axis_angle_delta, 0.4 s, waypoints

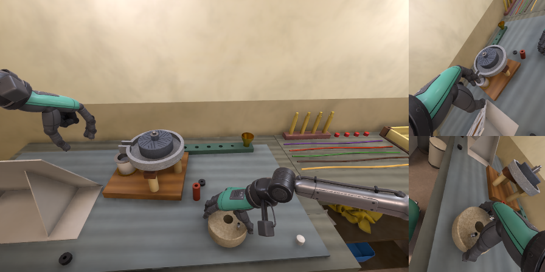R 426 -96 42, 0 1 -100, 44 90 0, 96, tips 15 -19 119, 21 114 120, 4 110 124, -13 107 121, -28 97 106. L 516 275 292, 1 0 -100, -86 50 0, 42, tips 15 -19 125, 24 -75 126, 6 -76 126, -10 -40 66, -21 -39 60. Base. Head -4 29. Camera 131 -6 551, 82 -6 -56, -7 -100 1

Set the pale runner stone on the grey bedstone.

right position: 0.0 -0.1 0.0; rotation: -0.64 0.65 -0.41 0.1; gripper: 9.5; thumb: 0.1 4.4 0.5; index: -0.1 -2.6 0.6; middle: 0.0 -1.5 0.1; ring: 0.0 -0.7 0.2; little: -0.1 0.7 -0.3
left position: 0.0 0.0 0.0; gripper: 4.2; thumb: 0.0 0.0 0.0; index: 0.0 0.0 0.0; middle: 0.0 0.0 0.0; ring: 0.0 0.0 0.0; little: 0.0 0.0 0.0
head: 0.0 0.1
